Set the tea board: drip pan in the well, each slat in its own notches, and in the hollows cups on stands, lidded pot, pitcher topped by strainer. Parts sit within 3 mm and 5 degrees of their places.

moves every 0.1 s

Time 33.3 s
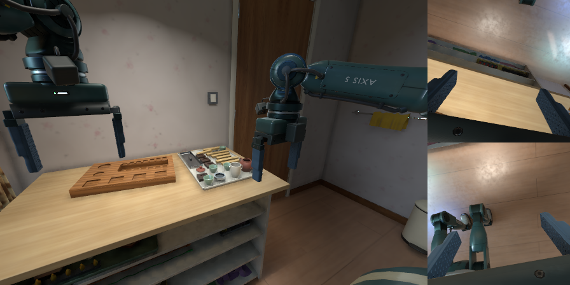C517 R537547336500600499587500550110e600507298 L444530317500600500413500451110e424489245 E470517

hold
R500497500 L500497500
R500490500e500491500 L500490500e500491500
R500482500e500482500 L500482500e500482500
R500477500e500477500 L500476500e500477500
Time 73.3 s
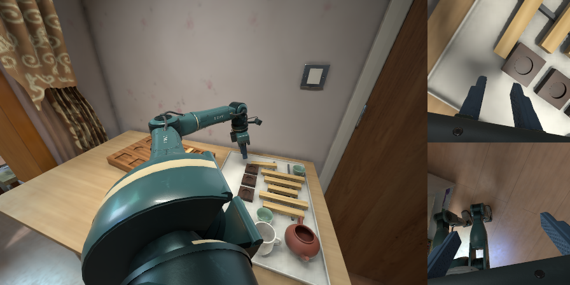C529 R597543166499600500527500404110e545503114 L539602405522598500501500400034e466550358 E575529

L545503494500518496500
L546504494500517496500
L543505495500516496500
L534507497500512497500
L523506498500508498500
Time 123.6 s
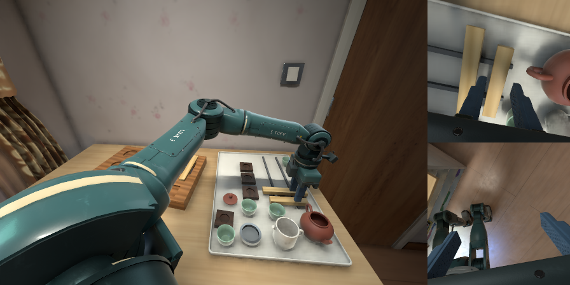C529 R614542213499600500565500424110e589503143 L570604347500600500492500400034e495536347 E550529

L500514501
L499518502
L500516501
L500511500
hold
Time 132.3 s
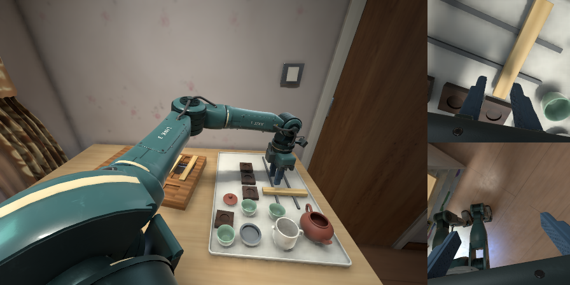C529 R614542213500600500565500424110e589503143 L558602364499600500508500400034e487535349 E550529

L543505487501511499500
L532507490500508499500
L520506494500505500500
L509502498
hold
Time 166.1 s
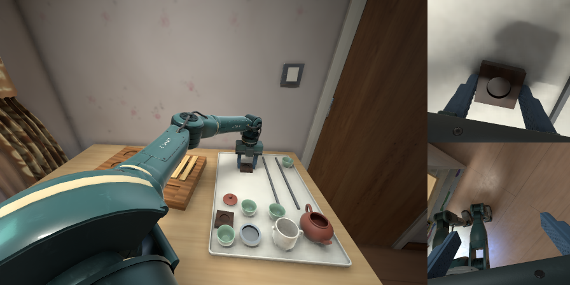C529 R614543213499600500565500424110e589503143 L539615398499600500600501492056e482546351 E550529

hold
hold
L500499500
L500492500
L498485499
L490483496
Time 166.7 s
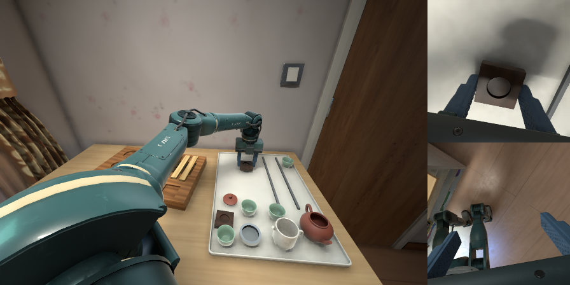C529 R614543213499600500565500424110e589503143 L538610398499600500600501492055e481545351 E550529

L478485492500501499500
L465487488499501499500
L457489484498501499500
L453490482498502499500
L452490482498502499500
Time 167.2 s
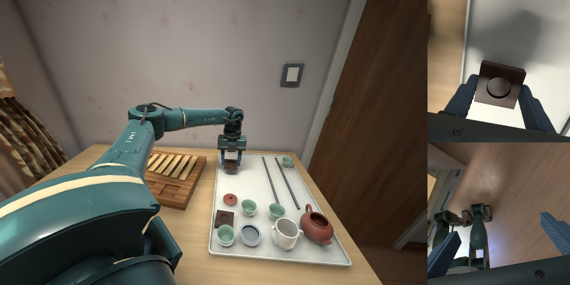C529 R614543213499600500565500424110e589503143 L518604391501600499599499489055e456541351 E550529

L451491482497502499500
L451492482497502499500
L451493482497503499500
L450493482498503499500
L450493482498502499500
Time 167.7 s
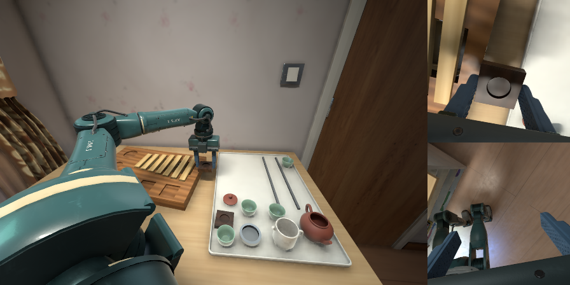C529 R614543213499600500565500424110e589503143 L491600381503600496599496485055e429543342 E550529

L451494482497502499500
L451495482497502499500
L451495482498502499500e465513467
L451496482498503499500e469516467
L451497482498503499500e472515466
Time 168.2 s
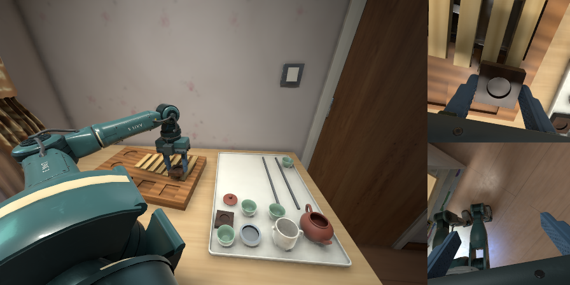C529 R614543213499600500565500424110e589503143 L464597372506600492598493481055e409550325 E550529

L451498482498502499500e476514466
L451500482498502500500
L452502483498502500500e480502465
L457506485498501500500e483493468
L471511490e488488477
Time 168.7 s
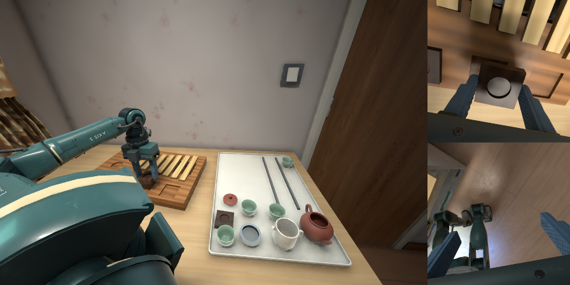C529 R614543213499600500565500424110e589503143 L440599363507599489597491478055e397553307 E550529

L484514495
L494509499500501500500
hold
L500501500
hold
hold
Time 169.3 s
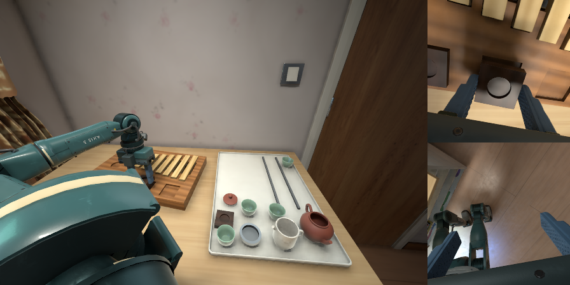C529 R614542213499600500565500424110e589503143 L437602363507599489597491477055e395551303 E550529

L501502500
L502505500
L501507500
L500507500
L499505501
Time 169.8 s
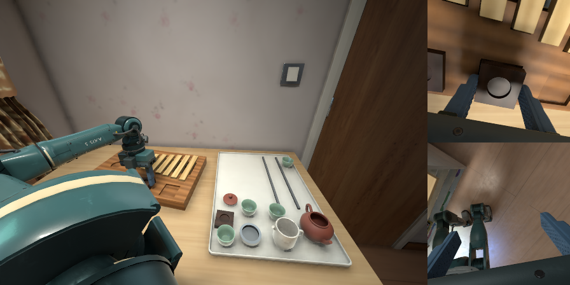C529 R614542213499600500565500424110e589503143 L438604363507599489597491478055e396551304 E550529

L498502503
L499502502503500502500
L500504500507500504500
L501505499509500505500
L501505499507500504500
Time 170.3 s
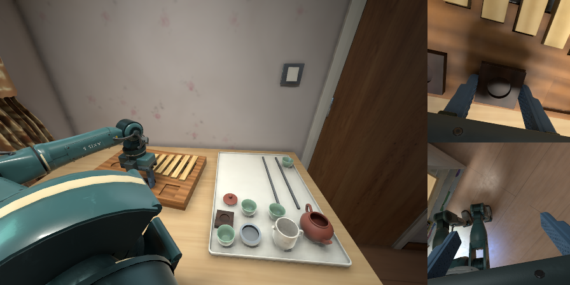C529 R614542213499600500565500424110e589503143 L438606363501600498597499477055e395550301 E550529

L501503499504500502500
hold
hold
hold
L500500500500500500510
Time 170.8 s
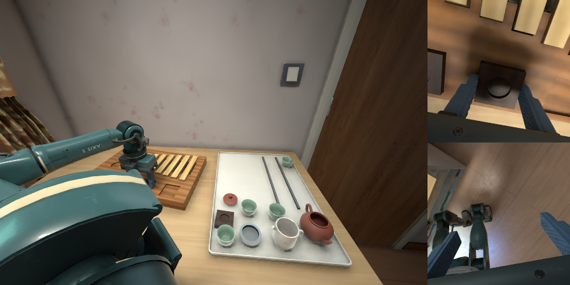C529 R614542213499600500565500424110e589503143 L438607363500600501597500477056e394550300 E550529

L500500500500500500509
hold
hold
L500496500
L500489500e501503501
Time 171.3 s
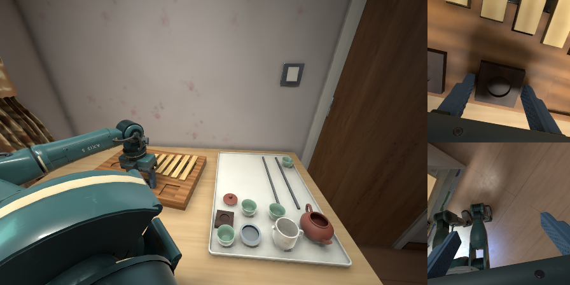C529 R614542213499600500565500424110e589503143 L438606363500600501597500477064e394550300 E550529

L506485496500501500500
L518487491500503500500
L531491484500505501500
L542493477500508500500e505501512
L548495473499510500500e506500517
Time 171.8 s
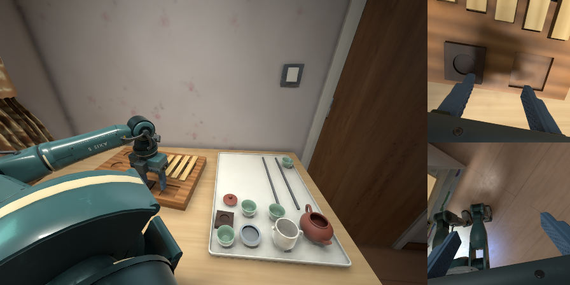C529 R614543213499600500565500424110e589503143 L452600355500600501595501468064e395551303 E550529

L549496472499511500500e511498524
L549497472499511500500e513497528
L549497471500511499500e517496531
L549499469500512499500e522494535
L548499470500512500500e527494539
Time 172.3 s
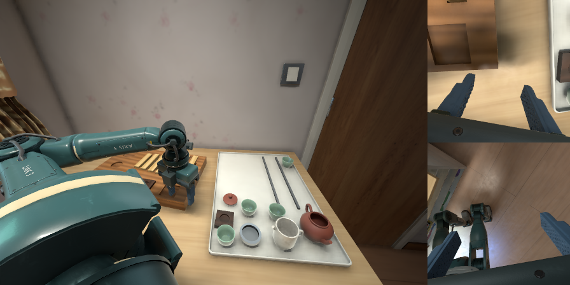C529 R614542213499600500565500424110e589503143 L479599339499600501586501449064e404548319 E550529

L548499469499511500500
L547499469499511500500
L546501469499510499500
L545502469500510499500
L538504473500508499500
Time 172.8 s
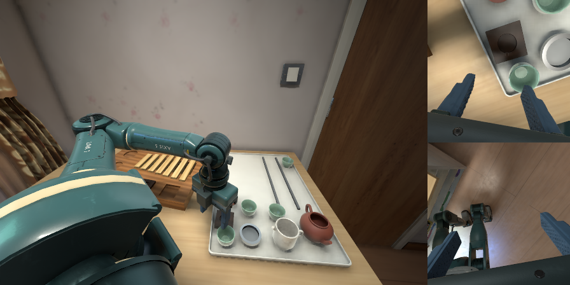C529 R614543213499600500565500424110e589503143 L503599322499600501574501433064e428544342 E550529

L529506480500506500500
L518505487499503500500
L508503495
L502500500500500499500
L500500500
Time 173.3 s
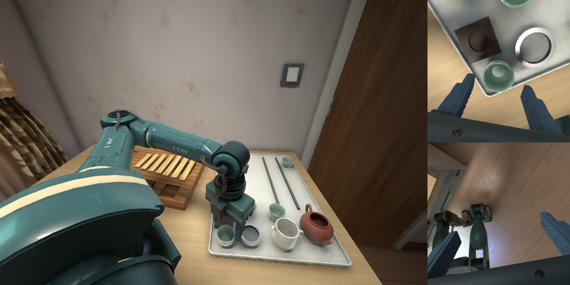C529 R614543213499600500565500424110e589503143 L510601317500600500572500430064e441544348 E550529

L500500500
L500507501
L499520501
L499526500
L499523500
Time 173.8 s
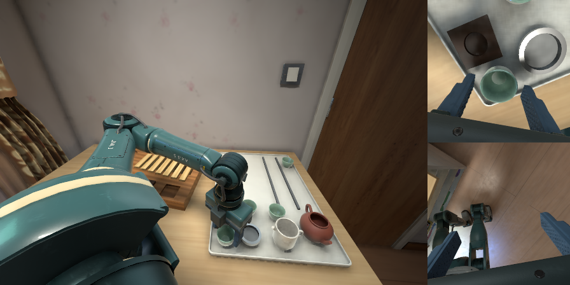C529 R614543213499600500565500424110e589503143 L510609317500600500572500430064e441546348 E550529

L500515500500501499500
L500507500
hold
hold
L500499500500500500475
hold
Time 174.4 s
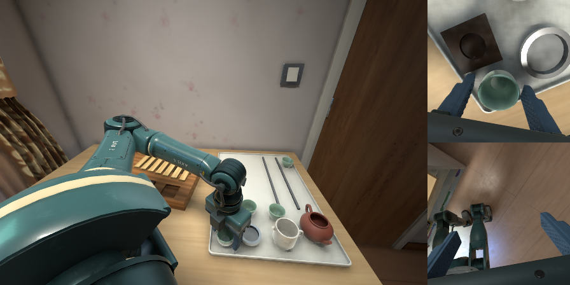C529 R614543213499600500565500424110e589503143 L510612317500600500571500430059e441547348 E550529

hold
hold
hold
hold
L500496500e500495501
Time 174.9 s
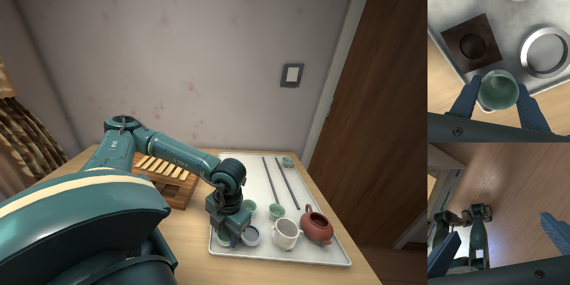C529 R614543213499600500565500424110e589503143 L510612317500600500571500430047e441547348 E550529

L500487500
L500483500
L500485500
L497487502
L491485505
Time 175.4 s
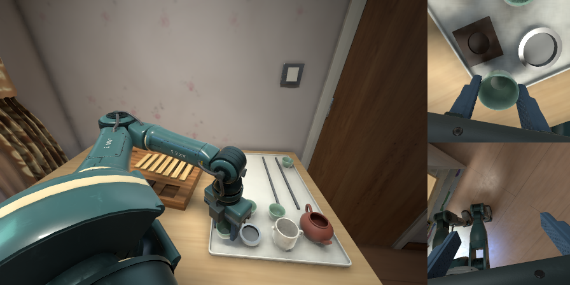C529 R614543213499600500565500424110e589503143 L509604318501600500571500429047e439544347 E550529

L481485511
L469488519
L459490524500499500500
L455492526
L454493526
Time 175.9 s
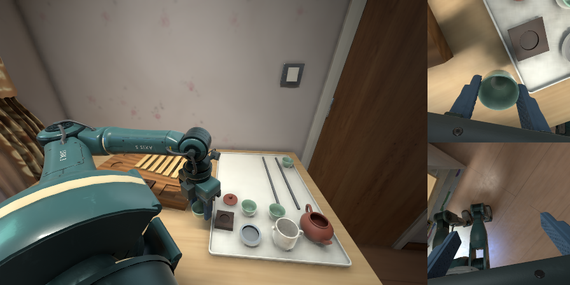C529 R614543213499600500565500424110e589503143 L492598328501600500572499430047e416546333 E550529

L453494527e460512455
L453496526
L453497525
L452497525
L452496525e484507466
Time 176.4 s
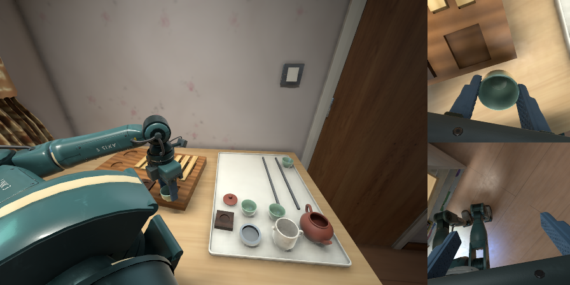C529 R614543213499600500565500424110e589503143 L467596342501600500572499430047e398551310 E550529

L451497524500499501500e487506470
L452498523
L451498523e491492477
L451497523
L451498522
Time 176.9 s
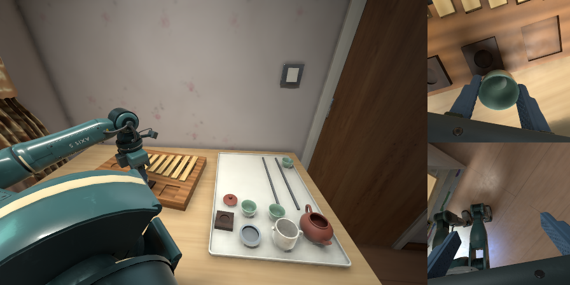C529 R614543213499600500565500424110e589503143 L437594356500600500572499431047e393550296 E550529

L451499522
L451499521e498501493
L450499520501499501500e500502499
L450500520e500498501
L449501520e501497505
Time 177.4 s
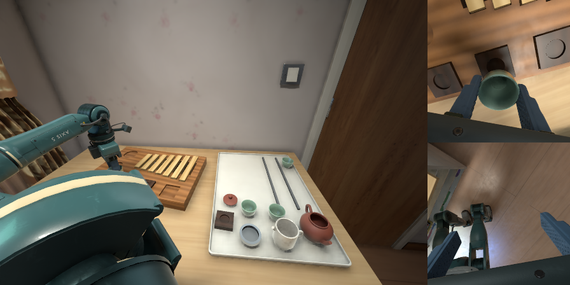C529 R614543213499600500565500424110e589503143 L413594366500600500573500432047e392549293 E550529

L450502519e502498508
L453503518e503499511
L461505515
L472507511
L484507506
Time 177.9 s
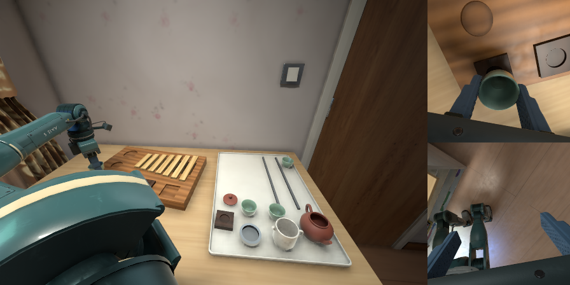C529 R614543213499600500565500424110e589503143 L390596374500600500573500432047e394548298 E550529

L494504503
L499500501
hold
hold
L501504500
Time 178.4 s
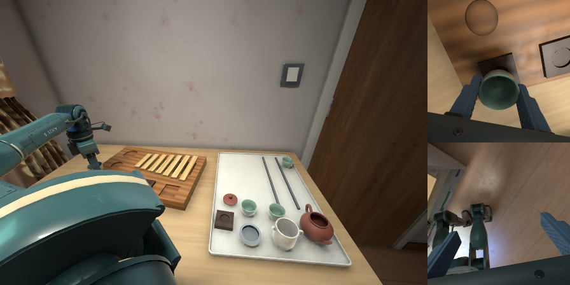C529 R614543213499600500565500424110e589503143 L389597375500600501573501431047e394548299 E550529

L502509501499500500500
L502512501
L501512500
L500508500
L500503500
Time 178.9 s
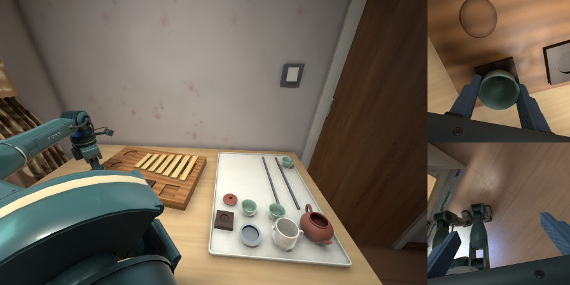C529 R614543213499600500565500424110e589503143 L389602375500600500573500431047e394549299 E550529

hold
hold
L500500500500500500513
hold
hold
hold
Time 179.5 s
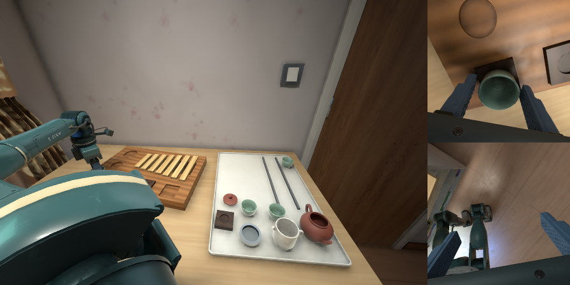C529 R614543213499600500565500424110e589503143 L389602375500600500573500431060e394549299 E550529

L500498500
L500489500
L502481499e500499500
L513481496500502500500
L526486491500505500510
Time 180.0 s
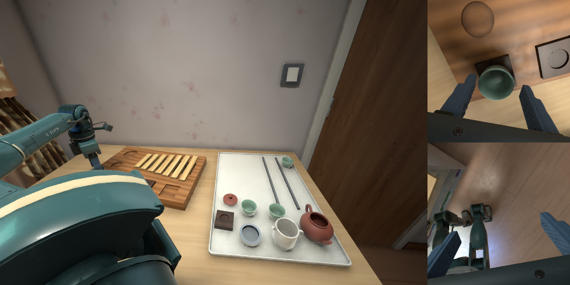C529 R614543213499600500565500424110e589503143 L392596374500600500572500431060e394548299 E550529

L539491486500508500500
L548496483500510500500e497503489
L551500482499511500500
L551501483499511499500
L552502482500512499500e500503499
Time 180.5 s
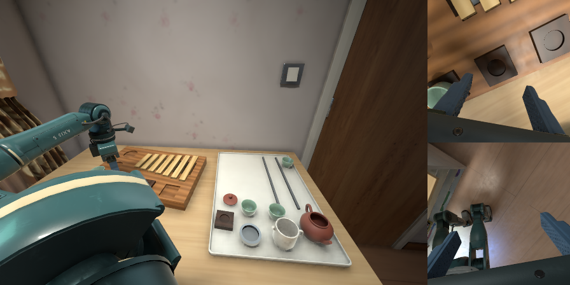C529 R614543213499600500565500424110e589503143 L413594367499600500560500420070e392548294 E550529

L552503482500513499500e501503503
L552503482499514499500e502501508
L552503483499513499500e503500512
L552504483500513500500e505500517
L551504483500514500500e507500521
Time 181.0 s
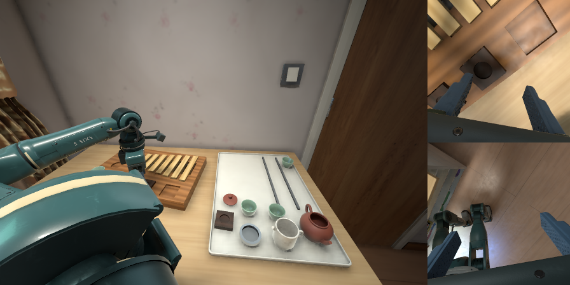C529 R614543213499600500565500424110e589503143 L441595357499600500540500408070e394549299 E550529

L552504482500514499500e510501525
L551504483500513499500
L551505483500513499500
L551505483499513499500
L551505483499513499500
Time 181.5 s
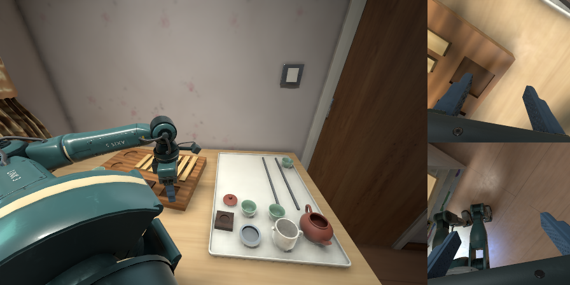C529 R614543213499600500565500424110e589503143 L471598346500600500513500401070e402548316 E550529

L551506482500513500500
L550506483500512500500
L550507483500512499500
L549508484500511499500
L546509485500509499500
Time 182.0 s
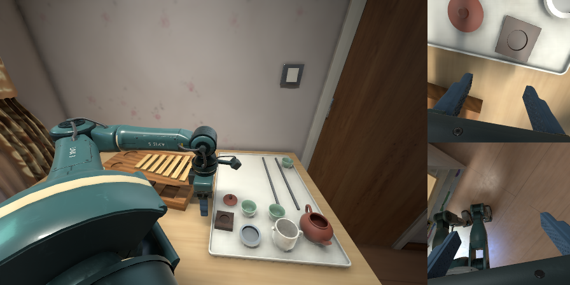C529 R614543213499600500565500424110e589503143 L498602337500600500490500401070e423545338 E550529

L537509488500507499500
L524509491500505500500
L512506496
hold
L500500500500500499500
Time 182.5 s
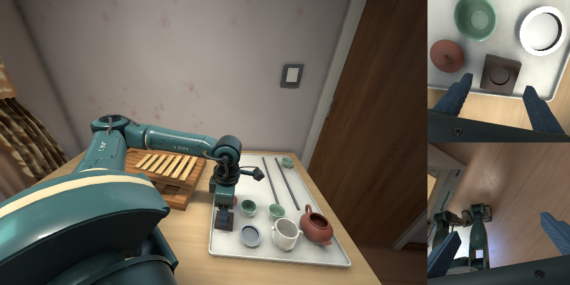C529 R614543213499600500565500424110e589503143 L510606333500600500483500402070e435546345 E550529

hold
L500502500
L500511500
L500521500
L500521500
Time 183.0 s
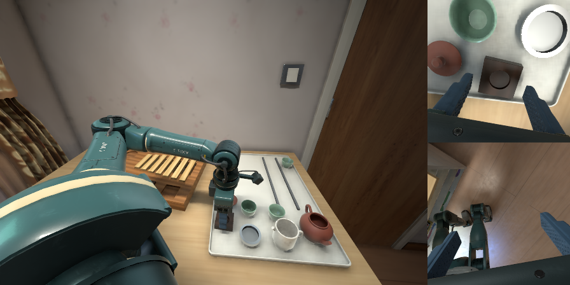C529 R614543213499600500565500424110e589503143 L510610332500600500482500402070e435547345 E550529

L500516500
L500509500
hold
L500500500
L500500500500500500475
hold
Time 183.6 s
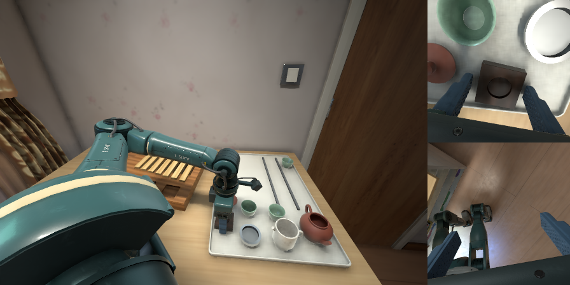C529 R614543213499600500565500424110e589503143 L510615332501600500482500402070e436548346 E550529

hold
hold
hold
hold
L500499500
L500492500
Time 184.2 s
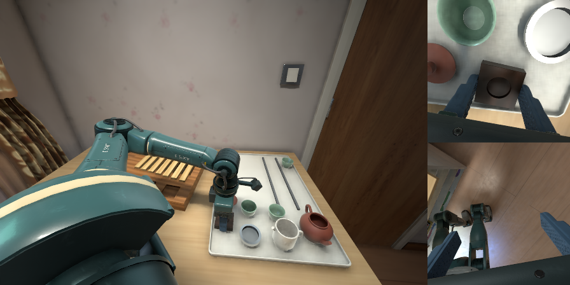C529 R614543213499600500565500424110e589503143 L510615332500600500482500402055e436548346 E550529

L499485501
L491481504
L480481509499501499500
L468483516498501498500
L459485521497501498500
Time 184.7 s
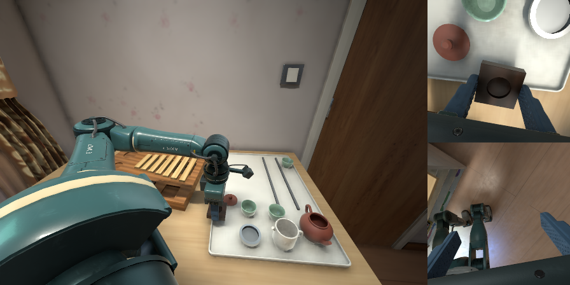C529 R614543213499600500565500424110e589503143 L502606336502600499481499402055e425546340 E550529

L454488523496501498500e456501465
Re500502501 L453490524496502498500e461505464
L452491524497502498500e467506464
L452493525497502498500e474504468
L454497523497501499500e480502473
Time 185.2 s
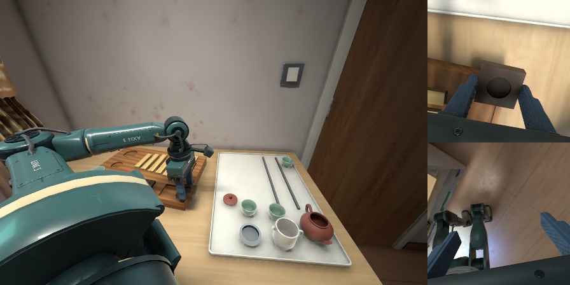C529 R614543213499600500565500424110e589503143 L476600350507599492478494403055e405547321 E550529

L458500522497501499500e486502479
L468506516
L481510510499501500500
L491508505
hold
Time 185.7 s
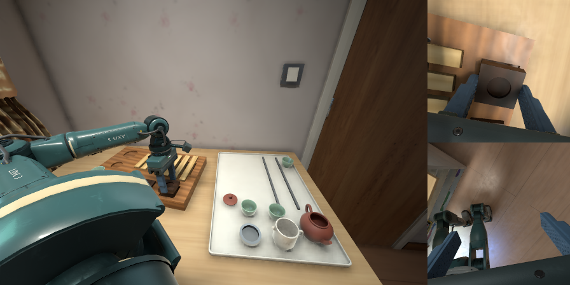C529 R614543213499600500565500424110e589503143 L462602357508599488477490403055e400547314 E550529

hold
hold
hold
L501501499
L501503499
L501505499
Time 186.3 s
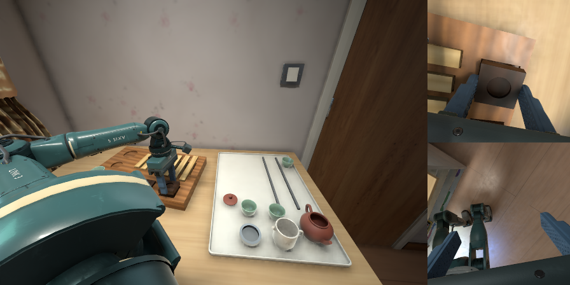C529 R614543213499600500565500424110e589503143 L462603357507599489477491403055e400547314 E550529

L500507500
L499505501
L498502503501500500500
L499502502504500502500
L500504500507500504500
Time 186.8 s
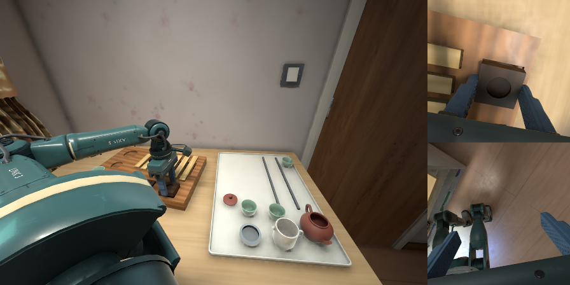C529 R614543213499600500565500424110e589503143 L462606358505600492477494403055e400547314 E550529

L501505499508500505500
L501505499507500505500
L501503499
hold
hold
